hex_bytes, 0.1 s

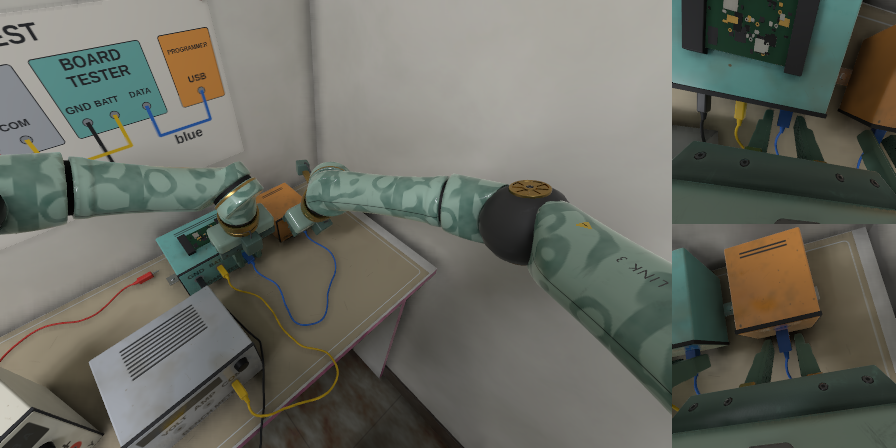R -80 510 488, -34 85 40, 76 -1 65, 30. L -185 510 399, -12 98 14, 76 -1 65, 30. Base. Head -5 46. Camera 1378, 0 72 70, 100 0 0

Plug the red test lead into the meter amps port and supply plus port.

802802769800800800BAB81C80776E800800800BAC800800800800800
